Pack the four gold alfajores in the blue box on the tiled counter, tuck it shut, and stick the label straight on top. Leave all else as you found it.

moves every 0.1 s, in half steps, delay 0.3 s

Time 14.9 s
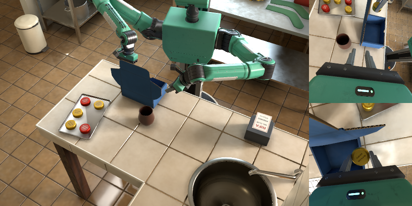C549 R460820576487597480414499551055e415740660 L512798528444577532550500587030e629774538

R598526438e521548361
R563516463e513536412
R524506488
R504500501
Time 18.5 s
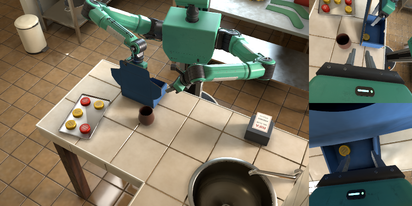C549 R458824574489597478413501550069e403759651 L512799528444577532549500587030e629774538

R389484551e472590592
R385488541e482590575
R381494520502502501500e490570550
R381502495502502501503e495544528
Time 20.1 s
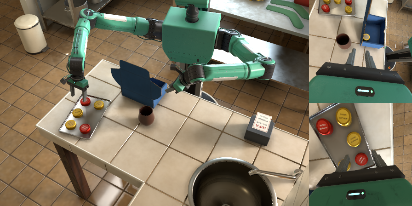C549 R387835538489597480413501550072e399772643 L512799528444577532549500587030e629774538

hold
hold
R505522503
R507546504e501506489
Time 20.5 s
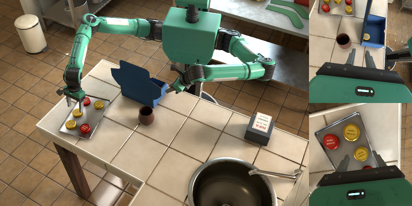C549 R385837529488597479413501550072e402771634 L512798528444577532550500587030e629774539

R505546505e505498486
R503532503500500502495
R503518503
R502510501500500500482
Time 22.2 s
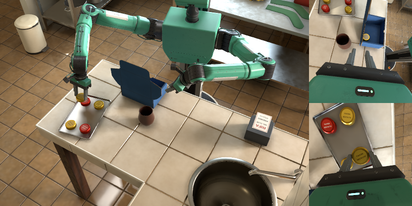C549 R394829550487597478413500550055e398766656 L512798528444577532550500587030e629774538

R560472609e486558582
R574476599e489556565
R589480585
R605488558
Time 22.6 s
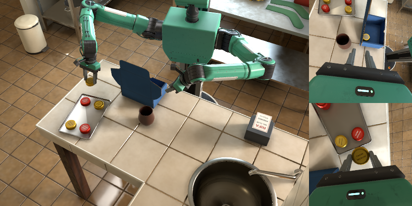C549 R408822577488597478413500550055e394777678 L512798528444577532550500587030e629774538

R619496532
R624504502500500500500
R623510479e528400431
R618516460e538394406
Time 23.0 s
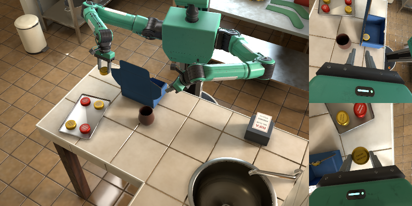C549 R431820588487597479414500550055e395778683 L512798528444577532549500587030e629774538

R612520447e550398386
R610522439e559412374
R600522438e562434377
R564514461
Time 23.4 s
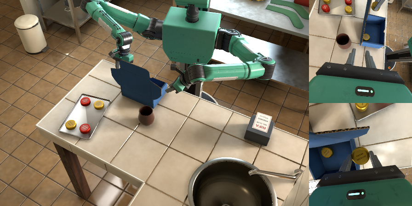C549 R453824580487597479414499551055e403755663 L512798528444577532550500587030e629774538

R524504488
hold
hold
hold
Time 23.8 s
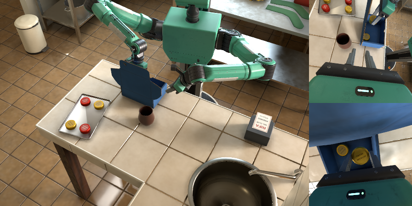C549 R467827571487597479414500550055e412746647 L513799527444577532550500587030e629774538

hold
R504498499
R504498499
hold
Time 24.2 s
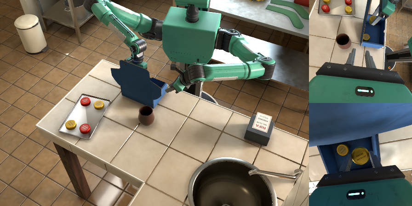C549 R467827571488597479414500550055e412746647 L512798528444577532549500587030e629774538

hold
R497528495
R493560487
R492574485
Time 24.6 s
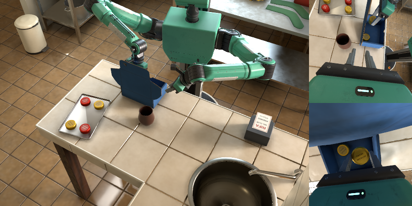C549 R467827571488597479414500550055e412746647 L512798528444577532549500587030e629774538

R492574485e496526458
R494556491e496524466
R497534495e498516476
R500516498
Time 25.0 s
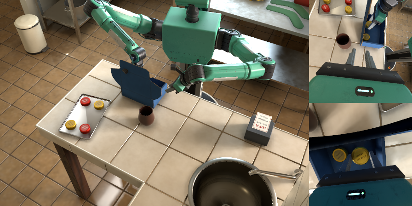C549 R465843567488597479414500550055e412750639 L512799527444577532549500587030e629774538

R500506500500498500511
R500502502
hold
hold
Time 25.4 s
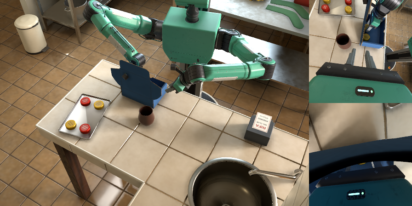C549 R465848566488597479413500550066e411752636 L512798528444577532550500587030e629774538

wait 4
R501498504
hold
hold
R500498502
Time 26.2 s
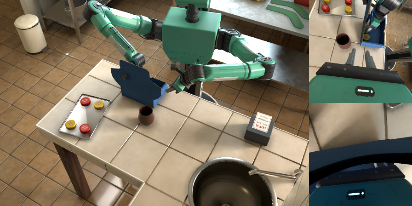C549 R465848566488597479413500550066e411752636 L512798528444577532549500587030e629774538

hold
R503490503
R507448513
R508408525
R492404541500502500500e488486573
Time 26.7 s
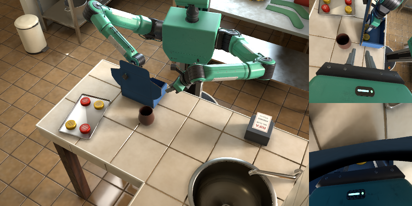C549 R465848567488597479413500550066e411752636 L512798528444577532549500587030e629774538

R466426554500504500500e471512588
R436454564500506500500e456542602
R414474569502506500500e448570612
R401482566502508500500e451590609
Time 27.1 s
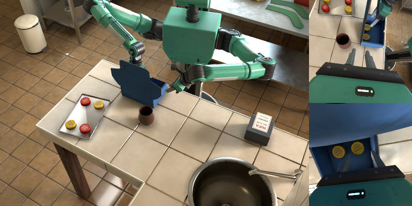C549 R462829575488597479414500551066e408750653 L513798528444577532549500587030e629774538

R396480555502512500500e458600595
R392476531502516501500e471588565
R388476508502518501503e485560539
R393476477502520501500e498514507
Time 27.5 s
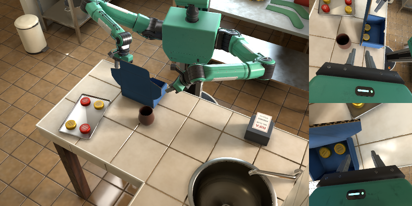C549 R441824588488597479417501556066e397769678 L512798528444577532549500587030e629774538

R401476451502524501500e506472474
R415482426502526501500
R431490408502526501500
R451504397500524502500
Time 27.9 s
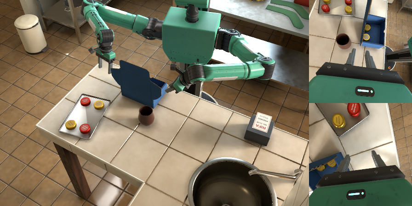C549 R417818584486597483427501568069e395775681 L512798528444577532549500587030e629775538

R471518392500522502503
R494536394500522500500
R515554403498518500500e525484386
R537574427499514502500e521502402
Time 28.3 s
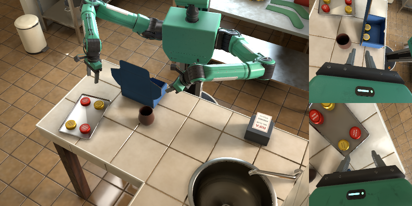C549 R406820559483598488442500581072e401760661 L512798528444577532549500587030e629774538

R550582454498508500500
R536552479498504500500
R513516495
hold
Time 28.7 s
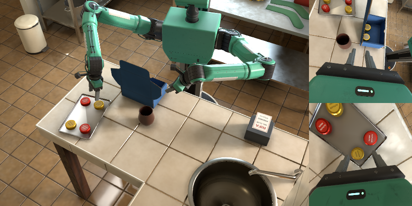C549 R413835545482598490449499586072e406758641 L512799527444577532549500587030e629774538

hold
R501524504
R501546506
R501546504
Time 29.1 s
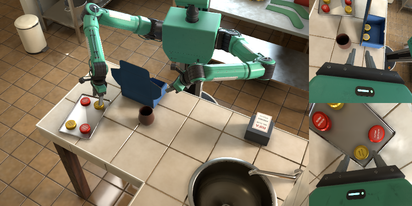C549 R414837544482598490450500587072e406758639 L512798528444577532549500587030e629774538

R502536501500500500495
R502522501
R502510501498500500482
hold
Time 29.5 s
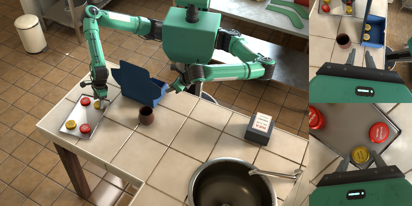C549 R414847545482598490450500587067e405761637 L512798528444577532549500587030e629774538

R501500504500500500500
hold
R500494502
R500460502500500500492
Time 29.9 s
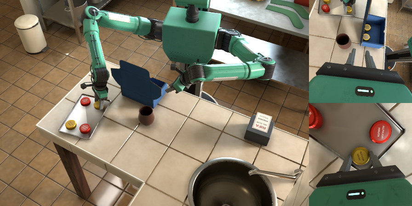C549 R414848545482598489450500587055e405762637 L512798528444577532549500587030e629774538

R497422503
R479402514500496500500
R462400528500488500500
R467420566500478500500
R489446604502468500500e466530610
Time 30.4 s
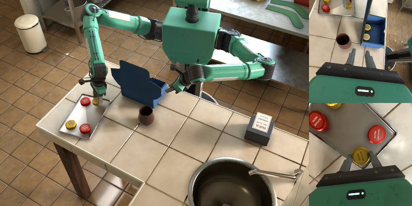C549 R411834546482598489449500586055e405758642 L512798528444577532550500587030e629774538

R520466619502462500500e463550617
R544476619502462500500e471558606
R573486608502464501500e480556585
R593496592502466501500e488548559
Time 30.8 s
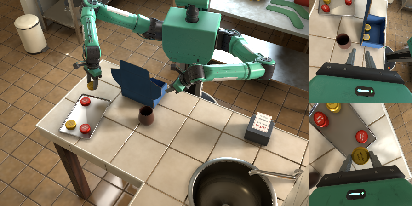C549 R408821565485598485430501572055e399764666 L512798528444577532550500587030e629774538

R612502569502474500500e497516528
R623506547502484500500e507476496
R631508523502492500500e520436464
R634512501e533408434
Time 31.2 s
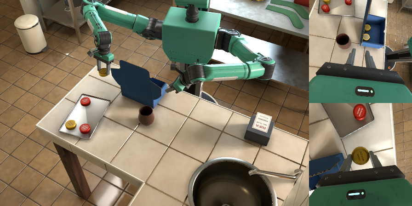C549 R427819585489598481415500553055e396774681 L512798528444577532549500587030e629775538

R634514483e547394410
R630514469500500498500e563396389
R627516458e574408378
R625516448e573436364
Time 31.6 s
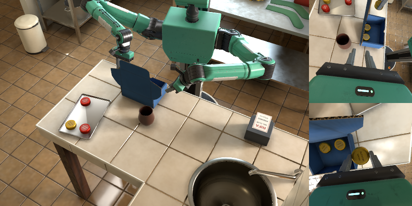C549 R455822586489598482413499550055e403755668 L512798528444577532550500587030e629774538

R622516442e557484351
R611518443e541522351
R571512463e523528403
R526504489e508516465
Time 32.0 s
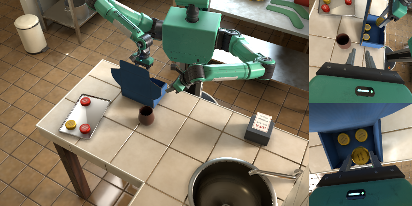C549 R482825576489598482413499550055e418742639 L513798528444577532550500587030e629774538

Re499506494
hold
R502504501
R504530499
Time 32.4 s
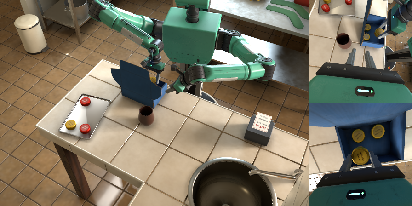C549 R491827571490598482413500550055e421745628 L512798528444577532550500587030e629774538

R502556500e504518468
R500572502e503526462
R500572502e497538457
R500556502e493540465
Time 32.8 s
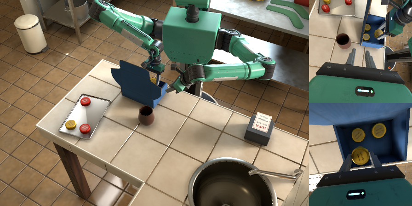C549 R491834571490598482413500550055e421746624 L513798527444577532549500587030e629774538

R501536504e496530476
R501518504498500500500e499518486
R502506501498500500511e499510490
R502502501500500500500e500506494
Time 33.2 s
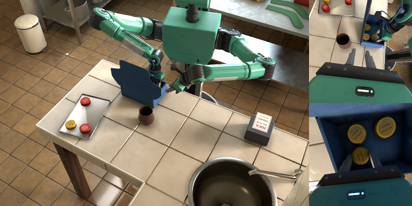C549 R491847571490598482413500550055e420753617 L512799527444577532549500587030e629774538

Re499506496
hold
hold
hold
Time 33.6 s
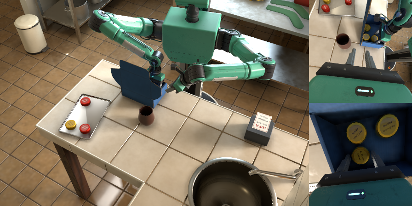C549 R491848571490598482413500550066e420755616 L513798528444577532549500587030e629774538

R507444511
R506392523e495458555
R476392537498502500500e471476580
R437418545499504502500e447502600
R405440549499504502500e432528616
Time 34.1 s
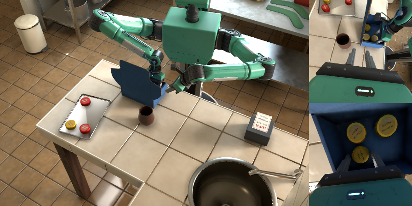C549 R492836573490598482413500550066e420749623 L512799527444577532550500587030e629774538

R391454550499506502500e426552622
R385458552e432568624
R385460552499506502503e442578622
R384460548499506502500e454586611
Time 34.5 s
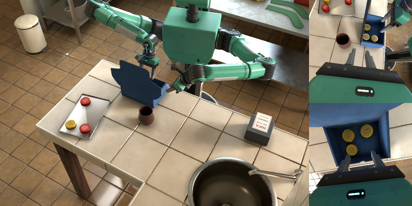C549 R477823581488597480415500552066e406755648 L512798528444577532549500587030e629774538

R382464538499506504500e466588593
R376474517499508504500e478580567
R374484492499508504500e486564543
R380494464499508504500e492536517
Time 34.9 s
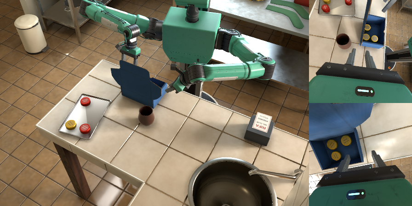C549 R451814591487597479417501555069e395774674 L512798528444577532549500587030e629774538

R388506440497508505500e496512493
R400516422498508507500
R411524409498508507500
R421528400495508505500
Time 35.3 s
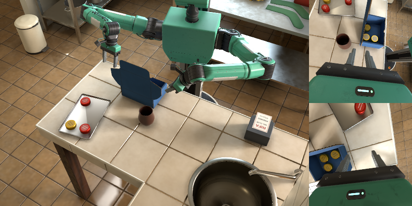C549 R424811587484596478420501560069e393784679 L512798528444577532549500587030e629774538

R428532396495506505503e508468426
R436534394497506505500e511472413
R443536391497506503500e515474403
R449538387495506503500e519480396
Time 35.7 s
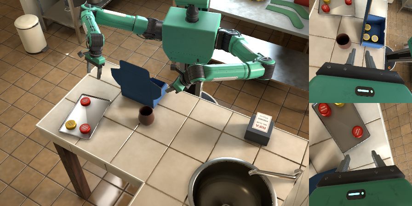C549 R405817566481595477423500564069e394777667 L512798528444577532549500587030e629774538

R453540386495504505500e526484392
R453540386497504505500e540476383
R454538384495506503500e547486377
R455536386495506503500e547516375
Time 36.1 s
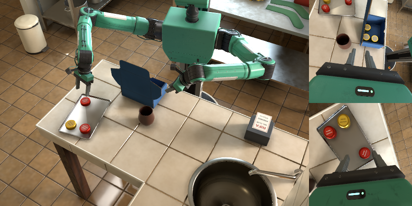C549 R392826541478595476426500568072e398772645 L512798528444577532549500587030e629774538

R457538395497504505500
R475524434
R495506479497500503500
hold
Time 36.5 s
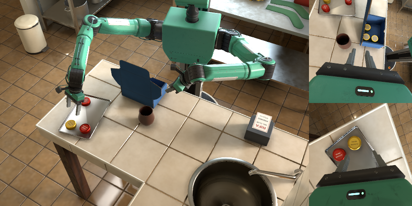C549 R382835516476594476429500570072e408773619 L512798528444577532549500587030e629774538

hold
R502522500
R501546496
R501548496e507514480
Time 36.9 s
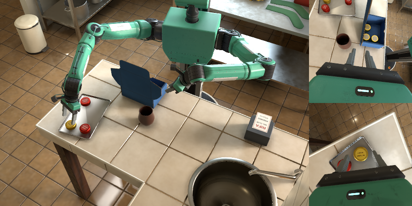C549 R380837510475593474429500571072e409774617 L512798528444577532550500587030e630774539

R500534500500500500495e510504483
R503518503e509502487
R503508503500500500481
hold
